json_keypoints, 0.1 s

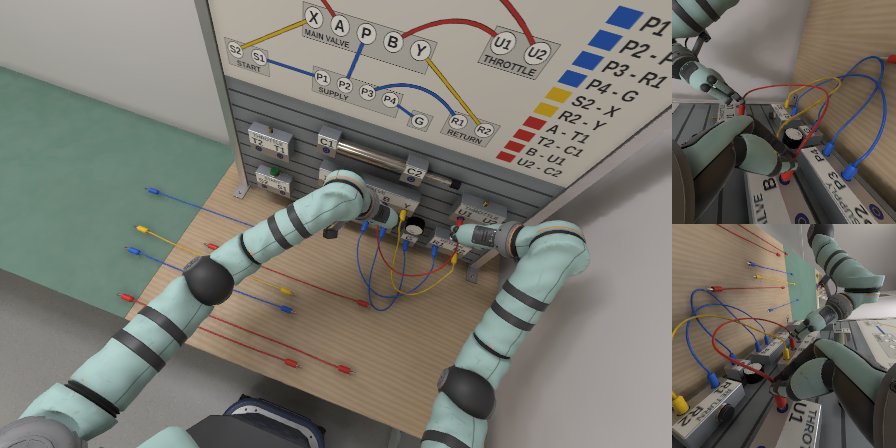R 675 -243 239, 56 2 -83, -11 99 -5, 0, tips 13 33 105, 14 44 106, 5 37 54. L 676 -73 195, 55 7 -84, -4 100 5, 0, tips 13 -33 105, 14 -44 106, 5 -36 55. Base. Camera 265 -37 809, 50 8 -86, 33 -94 11
{"right": {"points": [608.4, -245.7, 338.3, 676.4, -252.8, 239.2, 674.1, -232.9, 238.3], "thumb": [12.7, 33.1, 105.3], "index": [13.8, 44.0, 105.8], "middle": [5.1, 36.9, 54.2]}, "left": {"points": [610.4, -80.7, 294.8, 675.5, -62.7, 195.1, 676.3, -82.6, 194.1], "thumb": [13.0, -33.3, 105.3], "index": [13.9, -44.3, 105.8], "middle": [5.2, -36.5, 55.3]}, "base": [0.0, 0.0, 0.000]}

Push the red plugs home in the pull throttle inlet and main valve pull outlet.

{"right": {"points": [616.4, -245.6, 337.9, 684.4, -252.7, 238.7, 682.1, -232.8, 237.8], "thumb": [15.8, 63.3, 90.2], "index": [19.7, 15.5, 90.0], "middle": [5.1, 37.6, 53.2]}, "left": {"points": [616.2, -80.0, 293.6, 681.2, -61.9, 193.9, 682.1, -81.9, 192.8], "thumb": [16.6, -63.1, 90.4], "index": [20.4, -15.9, 90.3], "middle": [5.2, -36.5, 53.7]}, "base": [0.1, 0.0, 0.000]}
